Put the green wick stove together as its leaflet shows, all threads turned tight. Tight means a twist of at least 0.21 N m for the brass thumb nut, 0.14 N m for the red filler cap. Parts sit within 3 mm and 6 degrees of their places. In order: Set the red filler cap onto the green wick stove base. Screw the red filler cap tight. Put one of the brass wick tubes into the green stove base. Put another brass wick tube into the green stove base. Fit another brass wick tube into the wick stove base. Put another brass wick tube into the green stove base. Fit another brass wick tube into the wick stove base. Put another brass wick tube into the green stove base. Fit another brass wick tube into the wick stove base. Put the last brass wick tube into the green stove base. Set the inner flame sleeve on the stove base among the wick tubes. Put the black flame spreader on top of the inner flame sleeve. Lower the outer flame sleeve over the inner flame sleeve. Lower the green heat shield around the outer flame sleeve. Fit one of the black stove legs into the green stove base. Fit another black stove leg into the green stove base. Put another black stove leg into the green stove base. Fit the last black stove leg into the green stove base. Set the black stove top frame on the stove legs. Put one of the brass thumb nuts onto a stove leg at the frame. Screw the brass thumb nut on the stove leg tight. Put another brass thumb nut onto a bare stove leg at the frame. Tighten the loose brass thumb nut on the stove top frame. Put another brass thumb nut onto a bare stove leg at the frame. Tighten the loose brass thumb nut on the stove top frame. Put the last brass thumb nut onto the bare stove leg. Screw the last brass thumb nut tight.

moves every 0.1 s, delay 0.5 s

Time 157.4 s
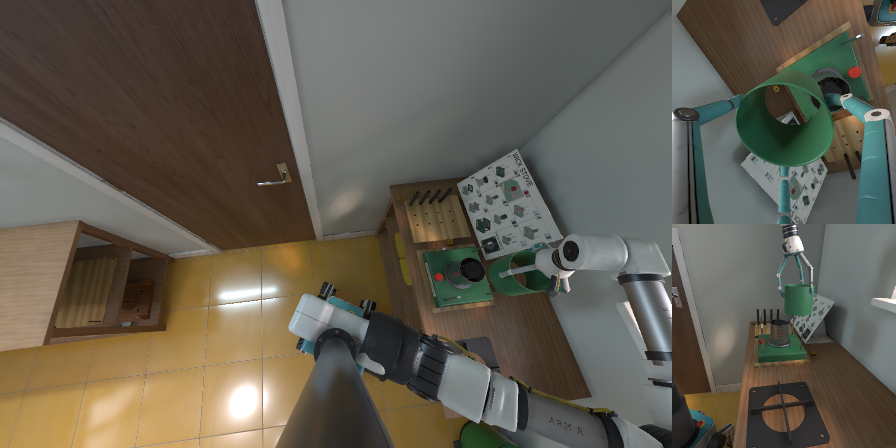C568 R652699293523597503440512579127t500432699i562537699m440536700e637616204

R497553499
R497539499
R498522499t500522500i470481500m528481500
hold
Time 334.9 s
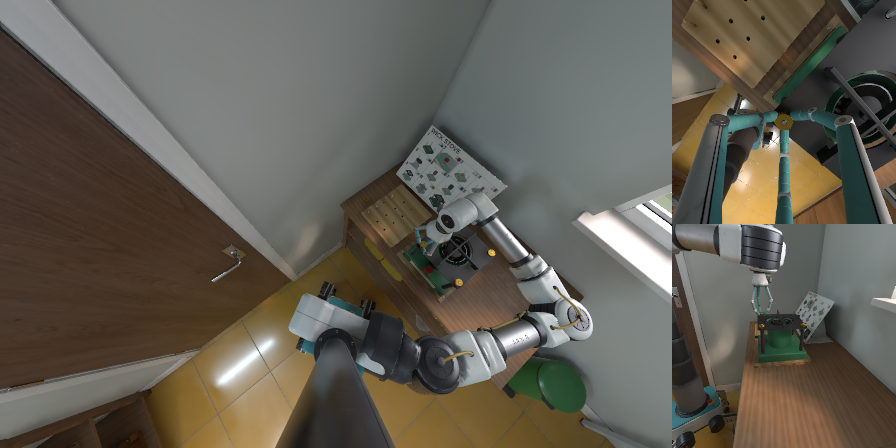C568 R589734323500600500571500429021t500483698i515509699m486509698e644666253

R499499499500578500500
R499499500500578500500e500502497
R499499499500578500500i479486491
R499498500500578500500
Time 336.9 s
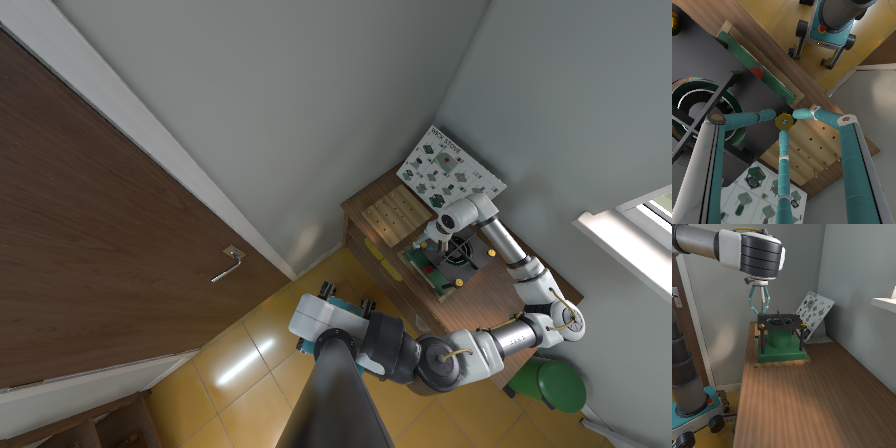C568 R589733323500600500423500563033t500477698i520512699m480512699e643670253

R498499499500426499500
R499499499500423499500
R499499499500422500500e501493498
R499499500500422500500
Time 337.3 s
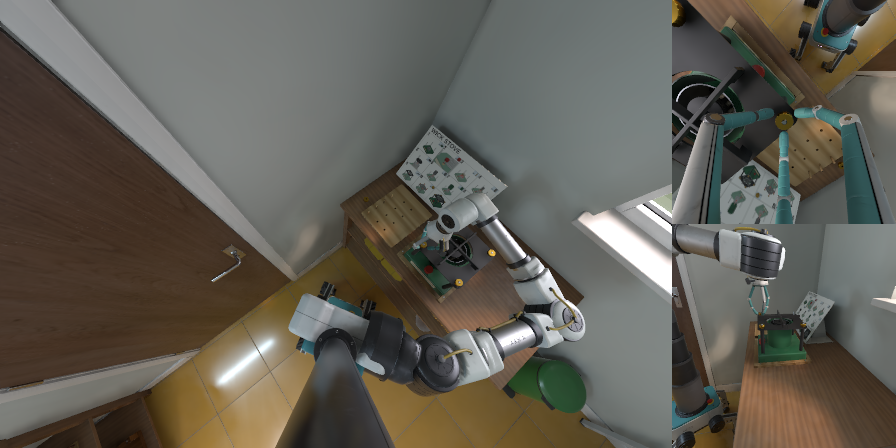C568 R589733323500600500411499546037t500475699i521512699m478513700e643670253

R498499500500422500500
R498499499500422500500
R498499499500421500500
R499499499500421500500
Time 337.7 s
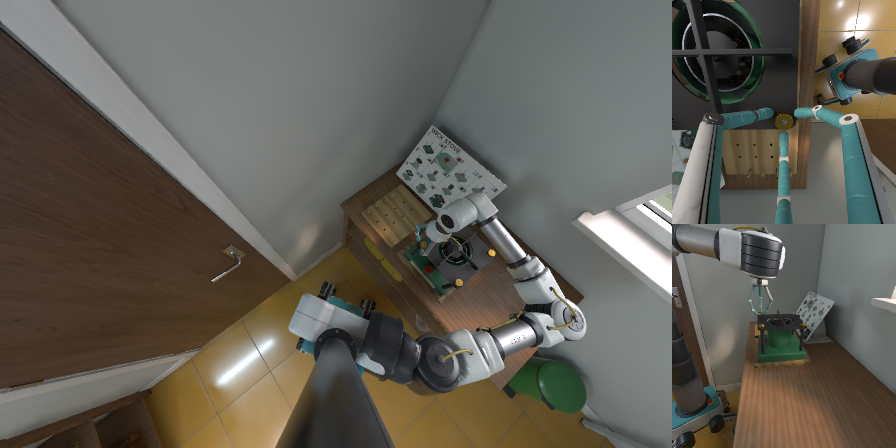C568 R589733323500600500406500466038t500474699i521512699m478513700e643669253

R499499500500421500500
R499499500500422500500e502493497
R499499500501422500500
R499498499501422500500
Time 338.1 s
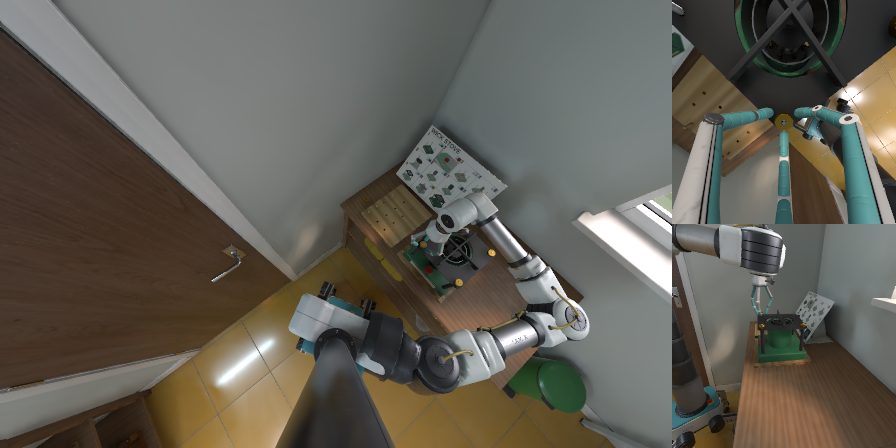C568 R589734323500600500454500411038t500474699i521512699m478513700e643667253

R498499499500422500500
R498498499500422500500
R498499500500421500500
R499499500500421500500
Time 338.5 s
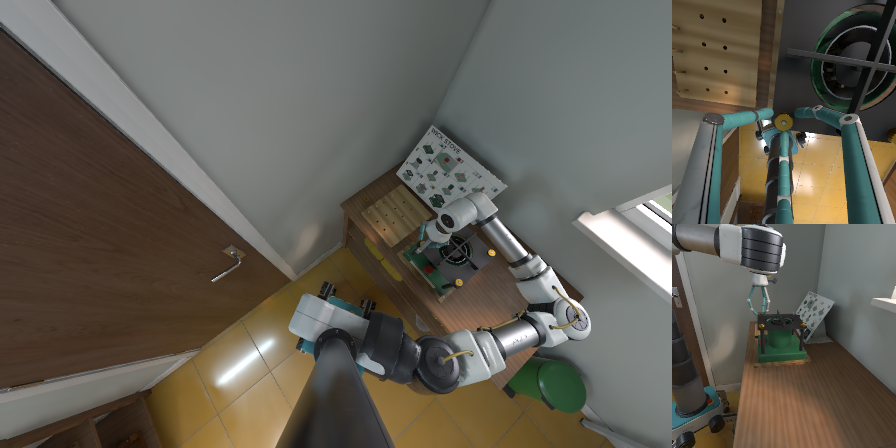C568 R589734323500600500538500407038t500474699i521512699m478513700e643667254

R499499499500421500500
R499499499500422500500e502494496
R498499499500422500500
R498499499500422500500
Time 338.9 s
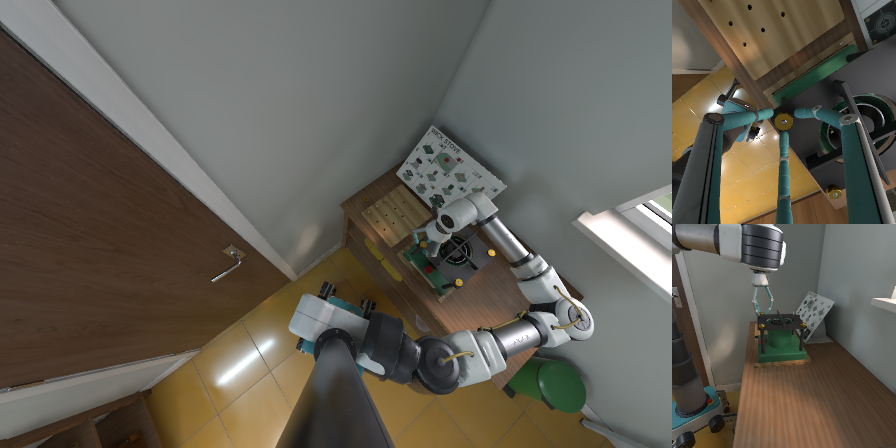C568 R589734323500600500598500479038t500474699i521512699m478513700e644665254

R498498500500426500500t500502500i498499500m503498499
R499499500500445500500t500508500i494496500m508495499
Rt500501500i499499500m502499500
Rt500506498i493496498m508496498
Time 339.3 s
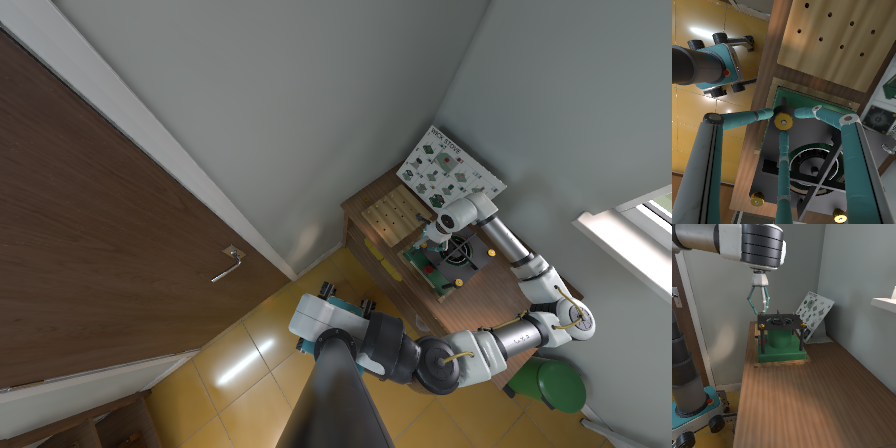C568 R589734323500600500586500552038t500474699i521512699m478513700e644664254

Rt500513496i484491495m516491495
Rt500520494i476486491m524486491
Rm522487491
hold
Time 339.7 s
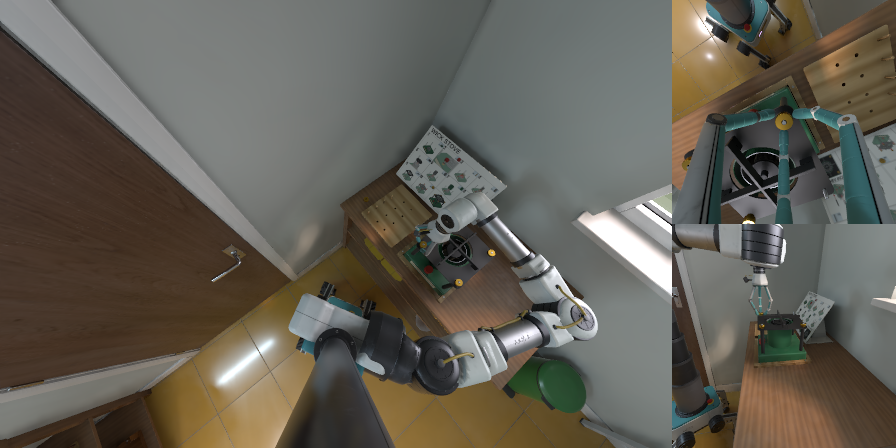C568 R589734323500600500526500597027t500479699i518510699m483510699e644663254

Ri477487491
Rt500513496i481489493m518491493
Rt500510497i484492495m514493495
hold
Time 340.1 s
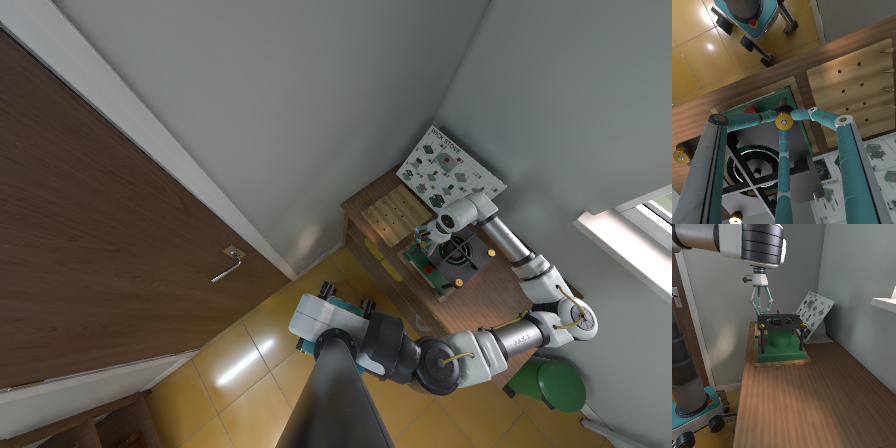C568 R589734323500600500522500598021t500482698i515508698m486508698e644663254

Ri484491494
Rm515493494
hold
hold
R497498500
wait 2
R498499500500524500500t500514496i481489492m520490492
R498499500500548500500t500522492i471483486m530485486
R498499500500568500500t500526490i467481483m534482483e501501496
R498498500500576500500
R498498500500579500500i466482483
R498498500500580500500
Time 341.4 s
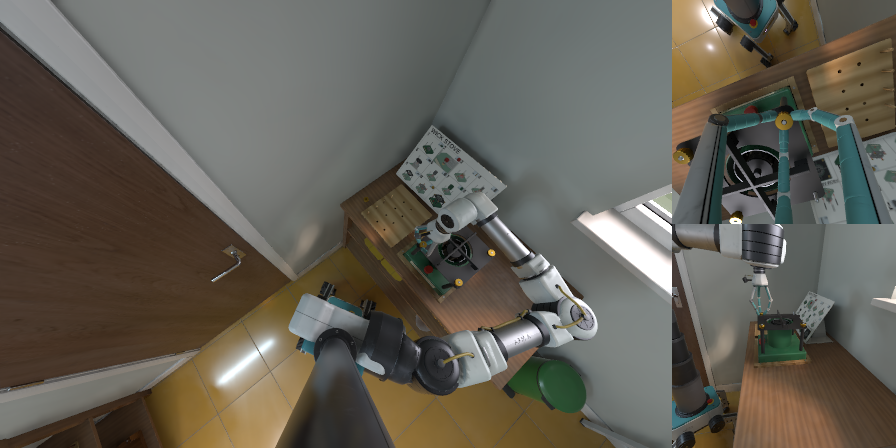C568 R589734323500600500522500597021t500482698i515509699m486508699e644663254

R498498501500580499500
R498498501500580499500
R499498500500580499500e500502498
R499498500501580500500
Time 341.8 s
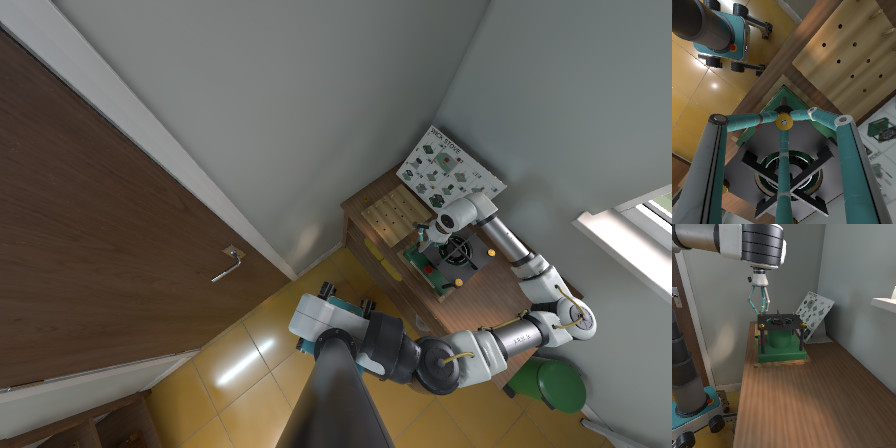C568 R589734323500600500573500568020t500483698i515508698m486508698e644664254

R499498500501579500500
R499498500501579500500t500524491i467480483m535484483
R499498500500579500500
R499498500500580500500e501502496
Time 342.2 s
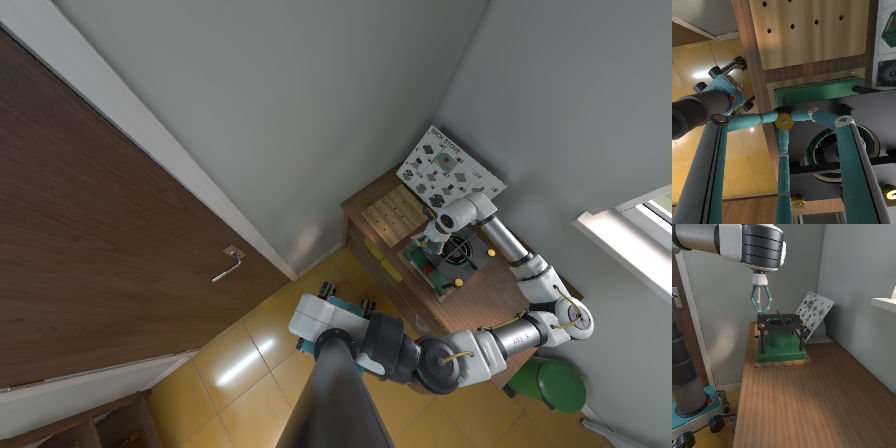C568 R589734323500600500599500487020t500483698i514509698m486508698e643665254

R499498500500580500500
R499498500500580500500
R499498499500579500500
R499498499500579500500
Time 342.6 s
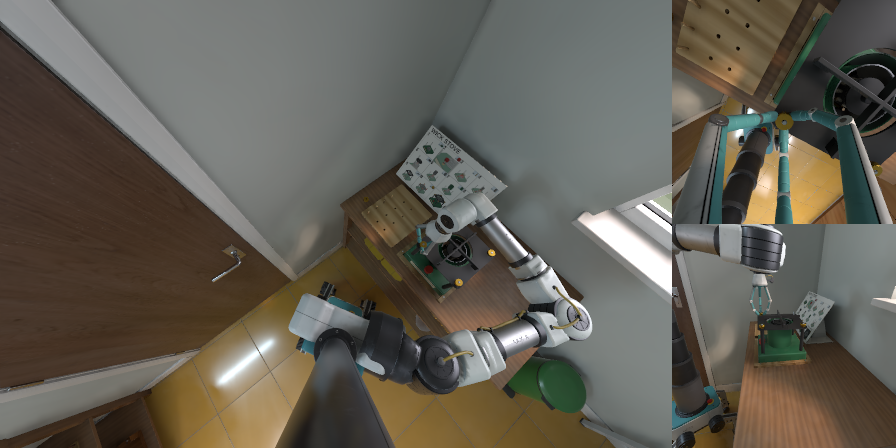C568 R589734323500600500554500416020t500484698i514509698m486508698e644666254

R499498499500579500500e500502497
R499499499500577500500
R499498499500562500500
R498498499500546500500i463485483m531479483
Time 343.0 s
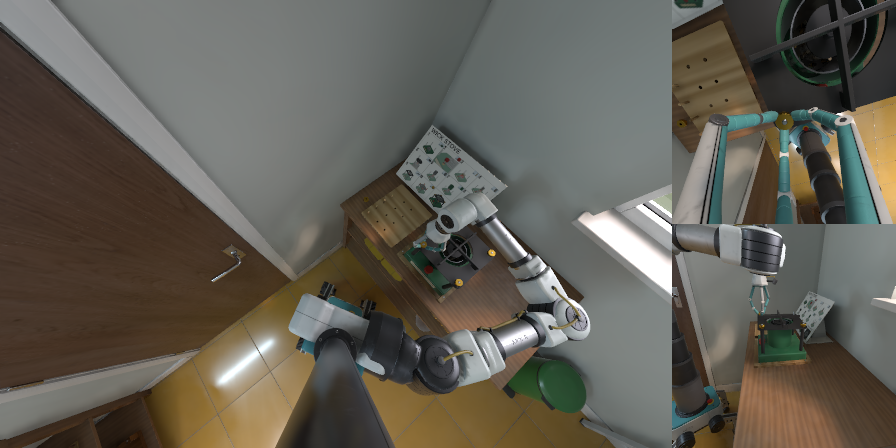C568 R589734323500600500470500405020t500484698i515509698m487508698e643667253

R498498499499532500500t500520493i464491485m525477486
R498498498500525500500t500522492i459493483m525472484
R498498498500523500500i458494483m524471484
R498498499500522500500i458495483m524470484
